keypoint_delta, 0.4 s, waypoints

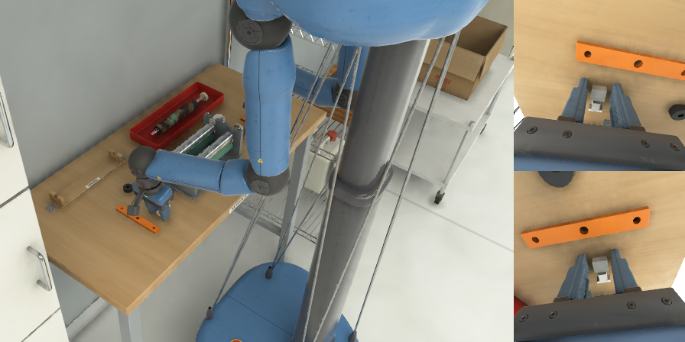R 95 1156 1427, -12 98 -18, 83 0 -55, 34. L -162 1156 1052, 12 98 18, -83 0 55, 34. Base. Camera 1992, 6 68 73, 100 -9 0

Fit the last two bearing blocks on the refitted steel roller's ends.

R500499500517501489484501511 L500500500517501489483501511 B500500500
